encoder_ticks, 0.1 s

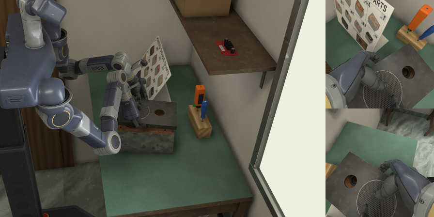R joints -23 41 -45 82 3 -114 167, 442 94 198, 46 40 -79, -1 -89 -46, 70, tips 15 5 124, 24 90 126, 7 90 125, -10 40 66, -22 39 60. L joints 68 40 -82 111 30 -90 106, 471 214 199, 22 -57 -79, -40 -79 46, 74, tips 15 -4 124, 24 -93 125, 6 -93 126, -10 -40 66, -21 -39 60. Torso joints 700. Base. Camera 156 -1340 1415, 20 76 -62, 97 -22 6
1784,2514,1539,2986,2083,749,3946,70,15,5,124,24,90,126,7,90,125,-10,40,66,-22,39,60,2818,2504,1117,3312,2388,1024,3253,74,15,-4,124,24,-93,125,6,-93,126,-10,-40,66,-21,-39,60,700,0,0,2048

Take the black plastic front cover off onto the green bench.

1761,2517,1573,2995,2066,749,3927,55,15,5,124,23,75,126,6,71,123,-10,40,66,-21,39,60,2799,2513,1135,3323,2417,1009,3258,58,15,-4,124,23,-75,125,6,-75,124,-10,-40,66,-21,-39,60,700,0,0,2048
